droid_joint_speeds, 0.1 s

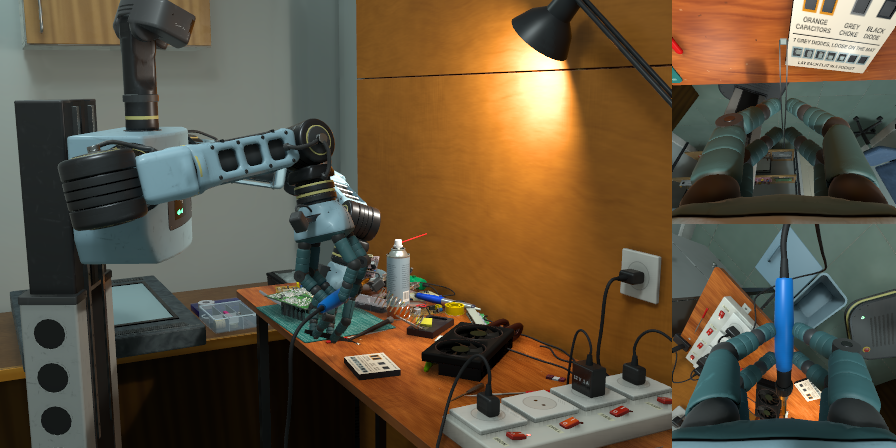R joints 121 81 -110 125 84 -94 -118, 420 -353 227, 21 -17 -96, -92 31 -25, 13, tips 18 -14 131, 19 15 130, -19 15 130, -19 -15 130. L joints 82 13 -98 85 -78 77 2, 389 -41 67, -30 -15 -94, 39 -92 2, 3, tips 19 9 132, 19 -10 132, -19 -8 131, -19 8 131. Torso joints 638. Base. Camera 437 -1431 517, -2 98 -17, 100 1 -1

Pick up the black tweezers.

[0.00, -0.01, 0.00, 0.00, 0.00, 0.00, 0.01, 1.00, 0.000, 0.000, 0.000, 0.000, 0.000, 0.000, 0.000, 0.000, 0.000, 0.000, 0.000, 0.000, -0.05, -0.82, 0.04, -1.05, 0.09, 0.28, -0.42, 1.00, 0.000, 0.000, 0.000, 0.000, 0.000, 0.000, 0.000, 0.000, 0.000, 0.000, 0.000, 0.000, 0.000, 0.000, 0.000, 0.00]
